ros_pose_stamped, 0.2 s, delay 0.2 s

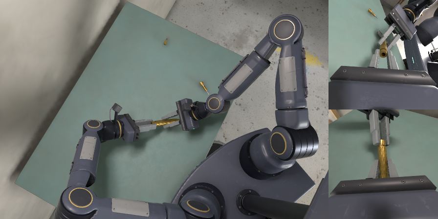R 381 53 68, 34 75 -56, 91 -41 0, 22. L 404 106 92, -36 -82 -45, -82 5 58, 20. Base. Camera 216 189 1212, 18 -14 -97, -61 -79 0
right_pose: {position: {x: 0.3808, y: 0.0526, z: 0.0681}, orientation: {x: -0.742, y: -0.479, z: -0.394, w: 0.254}}
right_gripper: {position: 0.0219}
left_pose: {position: {x: 0.4045, y: 0.1056, z: 0.0922}, orientation: {x: 0.680, y: -0.511, z: 0.117, w: 0.512}}
left_gripper: {position: 0.0196}
base: {forward: 0.0000, left: 0.0000, turn_left: 0.000}

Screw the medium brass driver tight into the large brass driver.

right_pose: {position: {x: 0.3802, y: 0.0528, z: 0.0681}, orientation: {x: -0.742, y: -0.480, z: -0.393, w: 0.253}}
right_gripper: {position: 0.0000}
left_pose: {position: {x: 0.4048, y: 0.1051, z: 0.0926}, orientation: {x: 0.391, y: -0.753, z: 0.332, w: 0.412}}
left_gripper: {position: 0.0002}
base: {forward: 0.0000, left: -0.0001, turn_left: 0.000}
